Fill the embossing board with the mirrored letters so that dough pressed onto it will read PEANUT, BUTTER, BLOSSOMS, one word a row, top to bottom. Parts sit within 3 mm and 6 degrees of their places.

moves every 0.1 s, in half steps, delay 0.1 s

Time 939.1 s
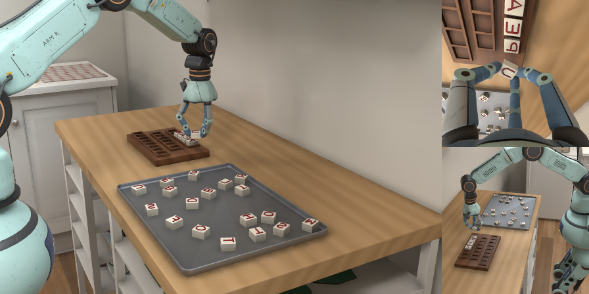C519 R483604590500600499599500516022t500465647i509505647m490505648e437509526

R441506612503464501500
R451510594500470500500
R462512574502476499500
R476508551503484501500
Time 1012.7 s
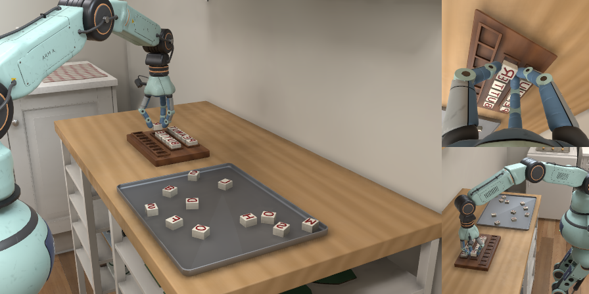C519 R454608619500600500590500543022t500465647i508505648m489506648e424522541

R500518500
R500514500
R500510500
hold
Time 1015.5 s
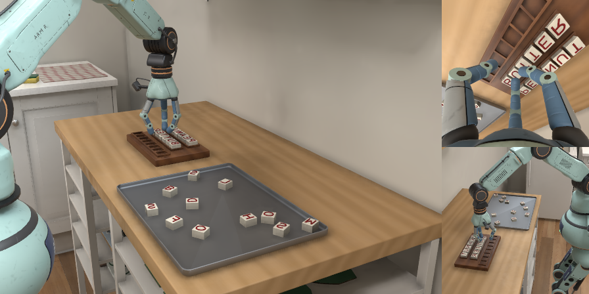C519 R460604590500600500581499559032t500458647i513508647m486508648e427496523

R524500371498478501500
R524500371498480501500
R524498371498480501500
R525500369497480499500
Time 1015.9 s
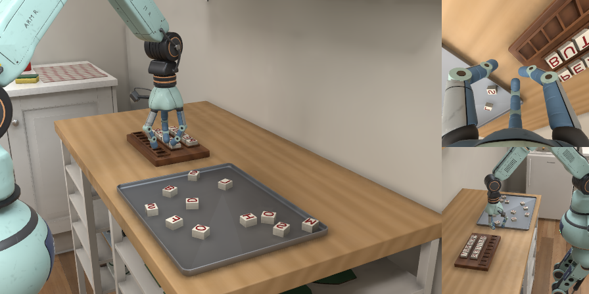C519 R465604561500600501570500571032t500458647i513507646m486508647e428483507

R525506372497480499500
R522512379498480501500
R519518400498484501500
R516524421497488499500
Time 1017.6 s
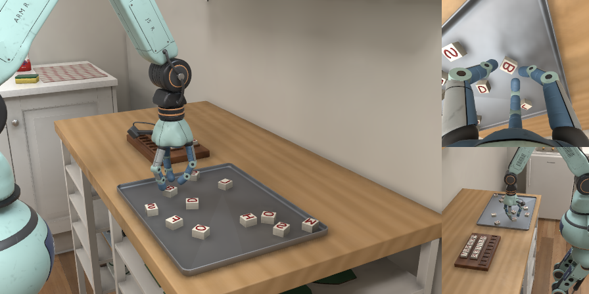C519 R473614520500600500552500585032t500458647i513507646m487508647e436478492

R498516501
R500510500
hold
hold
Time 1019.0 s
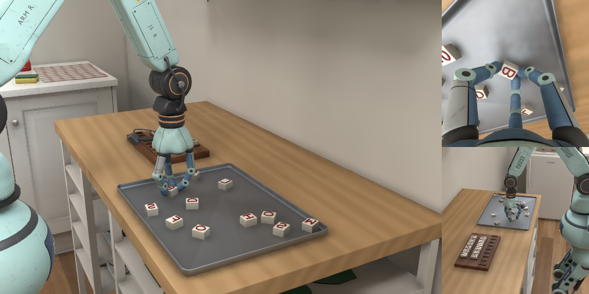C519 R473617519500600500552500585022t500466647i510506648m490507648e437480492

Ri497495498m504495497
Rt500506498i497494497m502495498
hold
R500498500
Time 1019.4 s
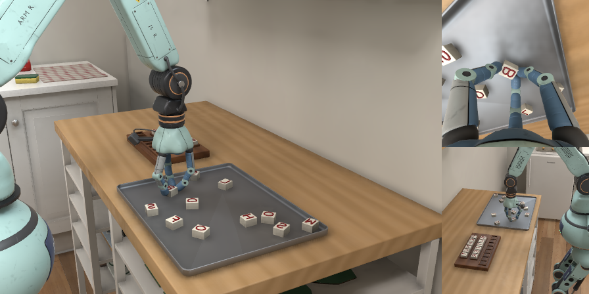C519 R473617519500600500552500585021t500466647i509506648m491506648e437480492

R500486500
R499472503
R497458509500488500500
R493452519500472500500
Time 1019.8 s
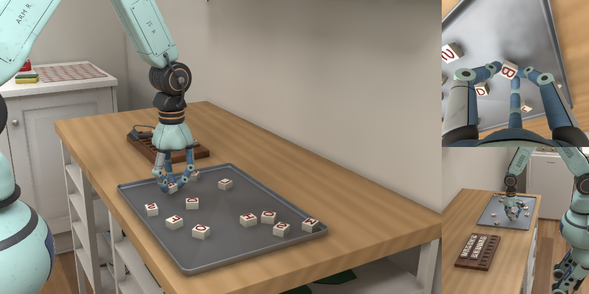C519 R473614520500600500552500585021t500465647i509505647m490505648e435478491

R491456530500458500500
R487466539500444500500
R487482546498434501500
R485494550499428503500
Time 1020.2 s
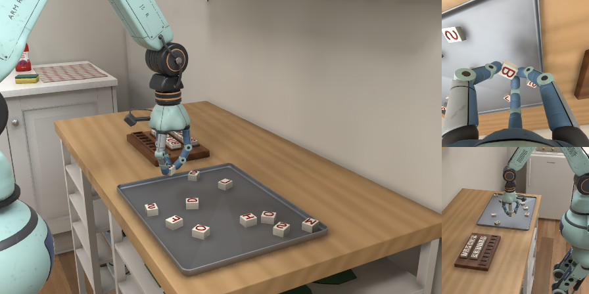C519 R471604527501600500517500599021t500465647i509505647m490505648e428474491

R484500553501424502500
R484502553503424501500
R483500551500424500500
R483500551500424500500
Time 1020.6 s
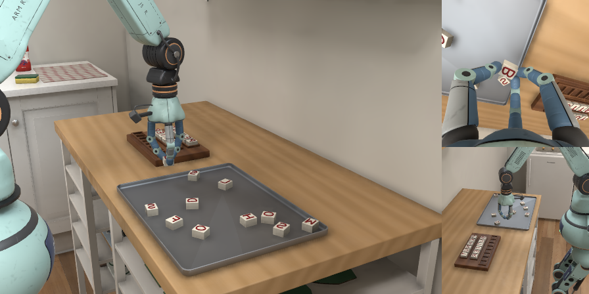C519 R467604539500600500461500592021t500465647i509505647m490505648e428476497

R483500551501424502500
R483500551503426501500
R483500551503426501500
R483502551501426502500
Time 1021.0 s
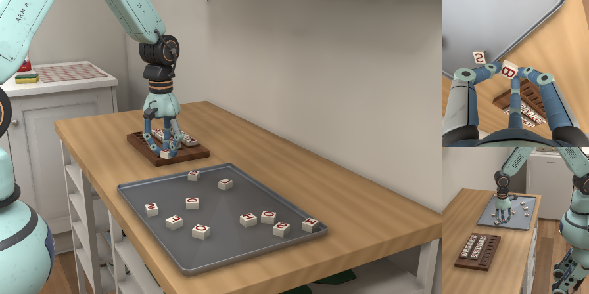C519 R464604549500600500420500560021t500465647i509505647m490505648e427478501

R484504553500424500500
R484506553500424500500
R483506551503426501500
R483508547503430501500
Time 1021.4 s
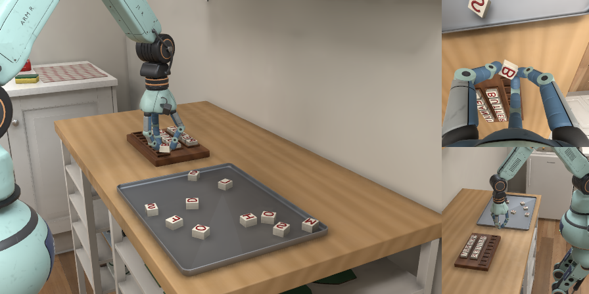C519 R460604561500600499400500507021t500465647i509505647m490505648e426482508

R487508539500442500500
R492508531500454500500
R494504523503468501500
R494502513501480502500
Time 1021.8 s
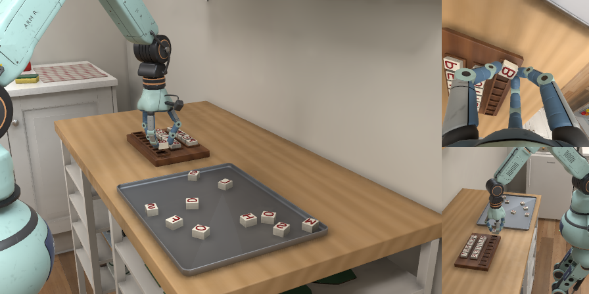C519 R457606570500600499409500459021t500465647i509505647m490505648e425486514

R499502506
R500504500
R500504500502500499500
hold
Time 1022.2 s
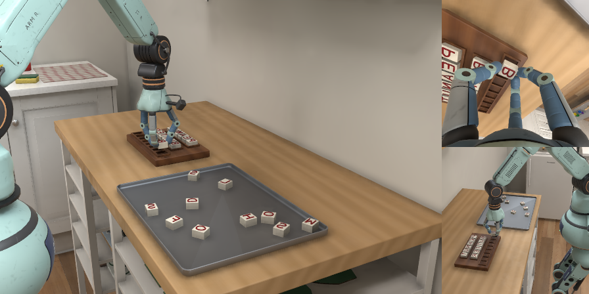C519 R456607571500600500411500454021t500465647i509505647m490505648e425486514

R500500500
hold
hold
R500506500
R499514498500498500500
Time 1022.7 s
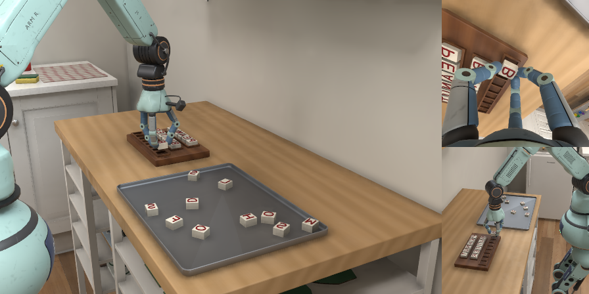C519 R456607571500600500411500454021t500465647i509505647m490505648e425486514

R499518498
R500516500
R500512500
R500510500
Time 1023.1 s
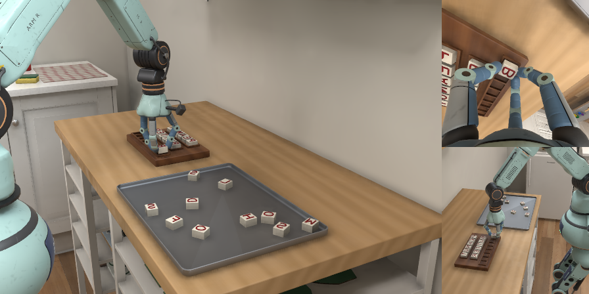C519 R456611571500600500412500453021t500465647i509505647m490505648e426488516

hold
hold
R500500500
hold
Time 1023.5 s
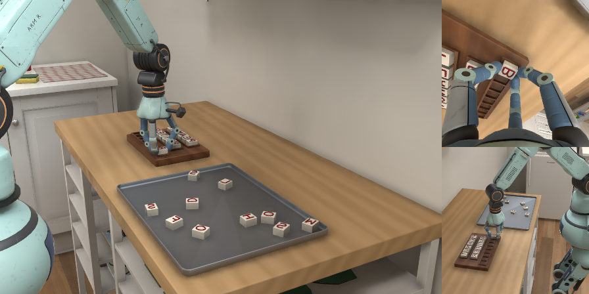C519 R456612571500600500412500453021t500465647i509505647m490505648e426488516

Rt500494500i503501500m498501500
hold
Rt500494500i502502500m497501500
Rt500494500i503502500m498501500
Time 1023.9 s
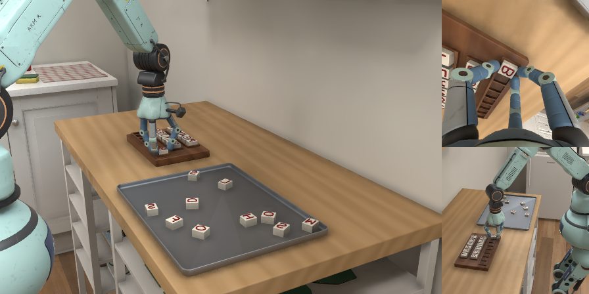C519 R456612571500600500412500453028t500460647i511506647m489506648e426488516

Rt500498500
Rm499501500
Rt500502500
hold
Rm499501499
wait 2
R499486498
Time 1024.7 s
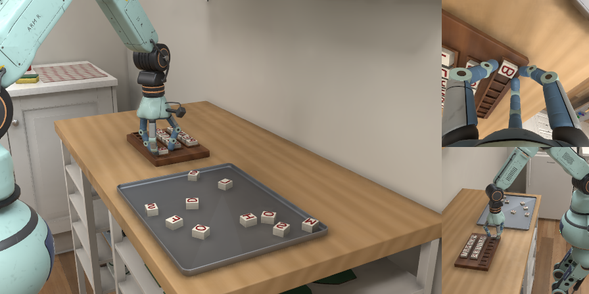C519 R456612571500600500412500453032t500459647i513508647m487507647e426488516

R498470497500502500500
R506464491500514500500
R516466485498528501500
R530478476498546501500
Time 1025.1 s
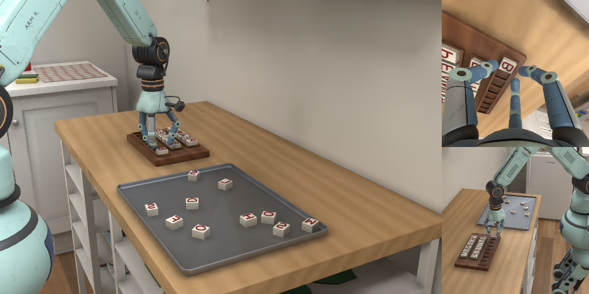C519 R457605570500600500408500460032t500459647i513508647m486508647e425485512

R537494469500558500500
R545500464499568498500
R548500460497576499500
R549500459500578500500
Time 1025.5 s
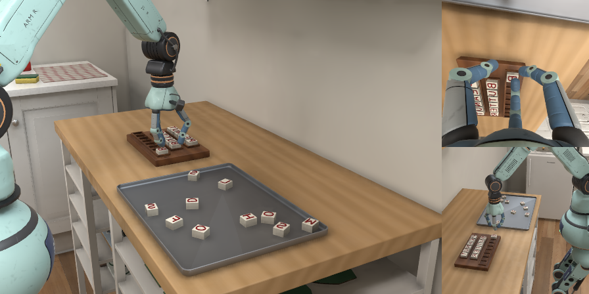C519 R464604564500600500400500499032t500459647i513508647m486508647e428484509

R551500457500580500500
R551500457497578499500
R551502457497580499500
R549502459499580498500
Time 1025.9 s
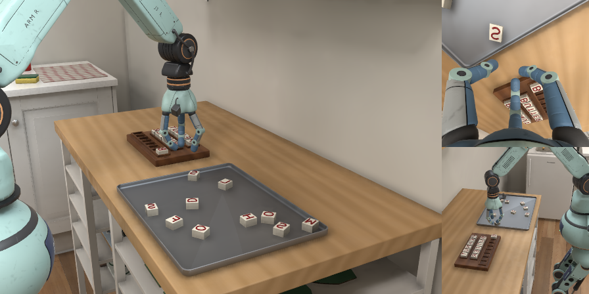C519 R477604553500600500422500562032t500459647i513508647m486508647e434484504

R549500459499578498500
R549498459499578498500
R551500460500578500500
R552504459500580500500
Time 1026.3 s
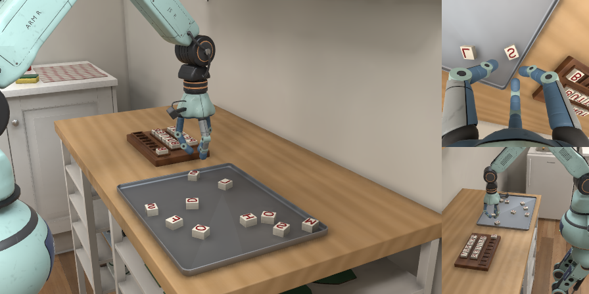C519 R488604544500600500472500596032t500459647i513508647m486508647e439485499

R551510457499580498500
R549514459499578498500
R546518461499572498500
R539518468499560498500
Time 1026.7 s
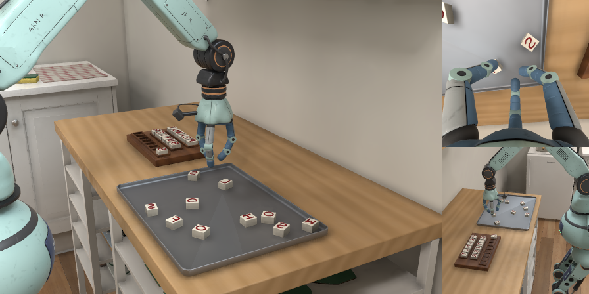C519 R498606536500600500525500597032t500459647i513508647m486508647e444487497

R531518475500548500500
R522516483500534500500
R514512489499520498500
R504510495499510498500
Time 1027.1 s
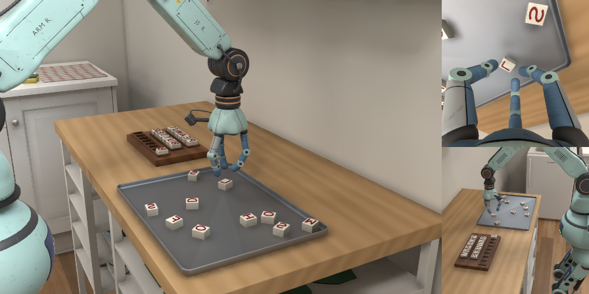C519 R506610530500600500561500580032t500459647i513508647m486508647e449491495

R500508500
hold
R500502500
hold
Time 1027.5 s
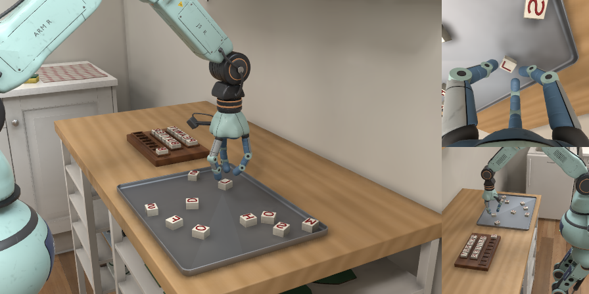C519 R506611529500600500563500578032t500459647i513508647m486508647e450491495

hold
hold
R500508500
R500518500
R500522500
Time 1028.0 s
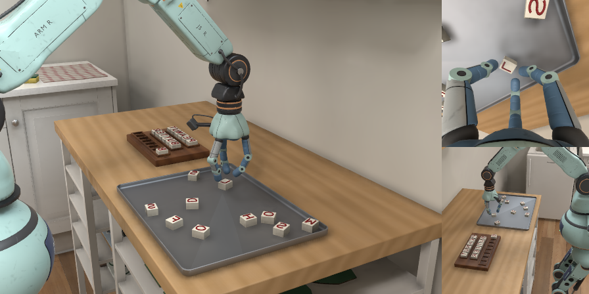C519 R506613529500600500563500578032t500459647i513508647m486508647e450492496

R500520500
R500514500
R500510500
hold
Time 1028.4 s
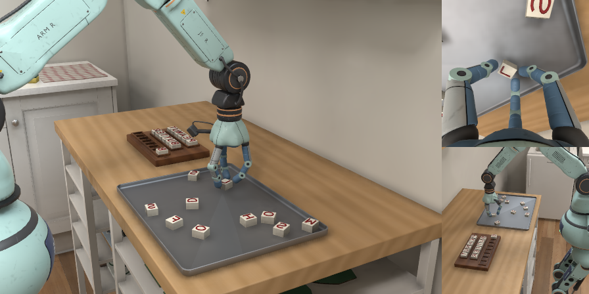C519 R506616529500600500563500578032t500459647i513508647m486508647e452494497

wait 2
Rt500506500i497499500m503499500
hold
Rt500506500i497499500
Ri497498500m502498500
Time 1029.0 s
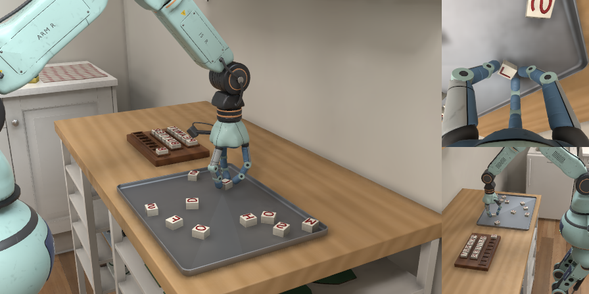C519 R506617529500600500563500578027t500463647i512507647m488507647e452494497

Rt500503500m502498500
Rt500504499i497497499
Rt500505499i497496499m502498500
Rt500506498i497496498m502497500
Rt500506498i496495498
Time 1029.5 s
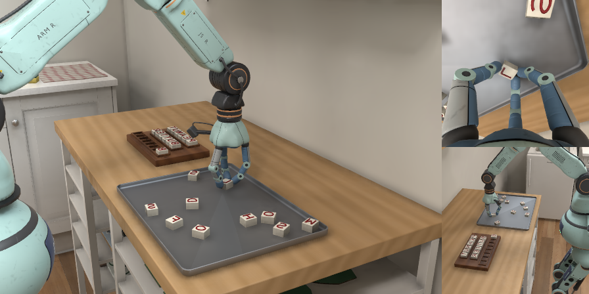C519 R506617529500600500563500578023t500465647i510506647m489507647e452494497

Rt500506498i496495497m504496498
Rt500506498i497494497m504495497
hold
R500498500
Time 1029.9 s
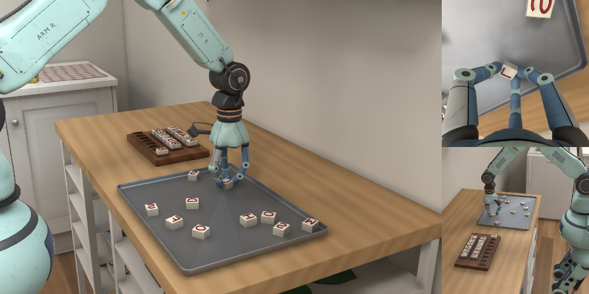C519 R506617529500600500563500578021t500466646i509506647m491506648e452494497

R500486500
R497472502
R486458516500504500500
R470450534500508500500
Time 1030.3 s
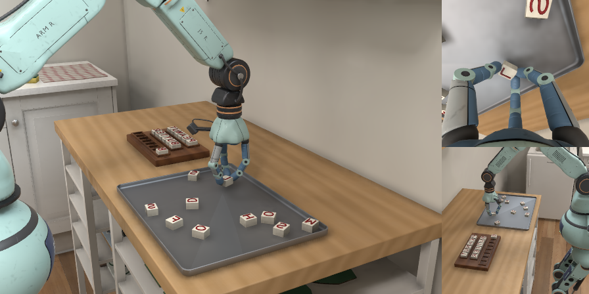C519 R506613530500600500563500578020t500465646i509505647m492505647e449491496

R452456555500512500500
R436468570500514500500
R426482584499518503500
R418494591499520503500
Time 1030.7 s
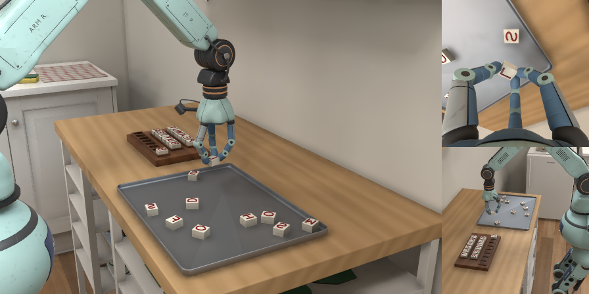C519 R494604543501600500570500571020t500465646i509505647m492504647e440486501

R416500595500522500500
R414500596500522500500
R418502594501520502500
R422506586501518502500
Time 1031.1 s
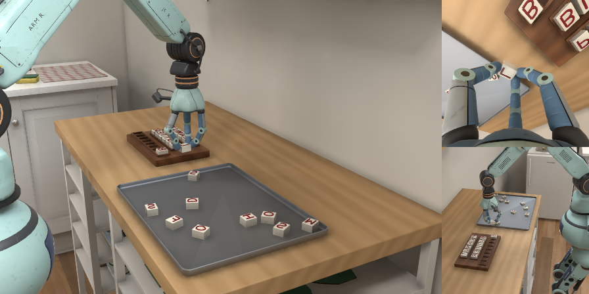C519 R477604561501600499580500560020t500465646i509505647m492505647e434487509

R433510574501516502500
R446510561503514501500
R464508540502510499500
R479504523
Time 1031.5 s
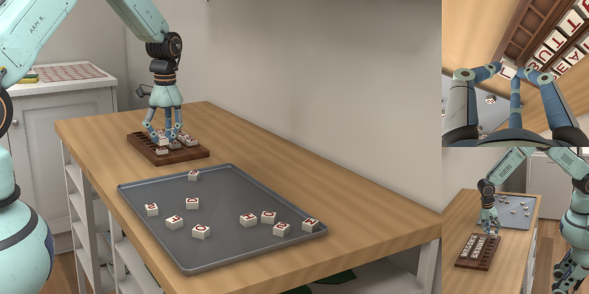C519 R461606579500600499587500549020t500465646i509505647m492505647e427491519

R490506511501502502500
R498508504
hold
hold
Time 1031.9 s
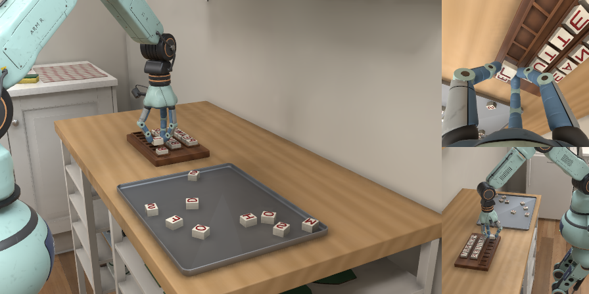C519 R459607581500600500588500547020t500465646i509505647m492505647e427492520

hold
hold
hold
R500508500500498500500
R501516502
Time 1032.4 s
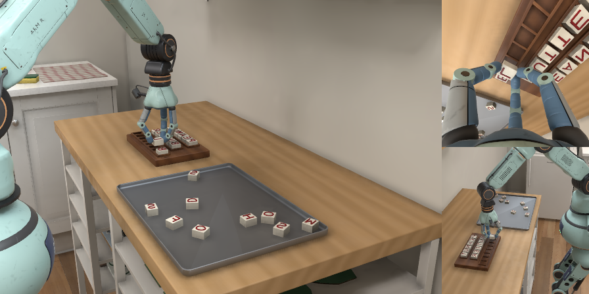C519 R459607581500600500588500547020t500465646i509505647m492505647e427492520

R501518502500498500500
R500516500
R500514500
R500510500
